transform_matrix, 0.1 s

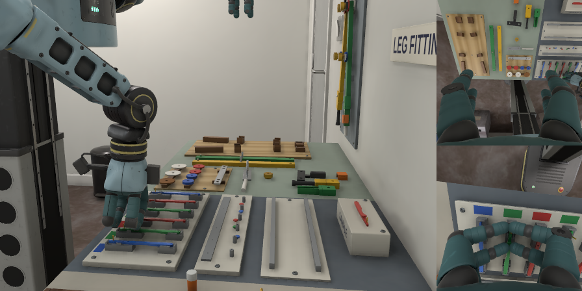R 267 -315 10, -9 -1 -100, -11 99 0, 0, tips 19 -7 108, 19 7 108, -19 8 109, -19 -8 109. L 434 125 409, 0 0 -100, 0 -100 0, 112, tips 19 66 131, 19 -66 131, -19 -66 131, -19 66 131. Base. Camera 515 -957 316, -13 97 -23, 99 13 -1
right matrix: -0.990 -0.108 -0.086 0.267 -0.107 0.994 -0.011 -0.315 0.087 -0.002 -0.996 0.010; gripper: 0.000; thumb: 0.019 -0.007 0.108; index: 0.019 0.007 0.108; middle: -0.019 0.008 0.109; ring: -0.019 -0.008 0.109
left matrix: 1.000 0.000 -0.001 0.434 0.000 -1.000 0.002 0.125 -0.001 -0.002 -1.000 0.409; gripper: 0.112; thumb: 0.019 0.066 0.131; index: 0.019 -0.066 0.131; middle: -0.019 -0.066 0.131; ring: -0.019 0.066 0.131
base: 0.000 0.000 0.000

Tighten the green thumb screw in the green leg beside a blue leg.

right matrix: -0.851 0.520 -0.075 0.269 0.517 0.854 0.049 -0.302 0.090 0.002 -0.996 0.010; index: 0.019 0.006 0.108; middle: -0.019 0.006 0.108; ring: -0.019 -0.007 0.108
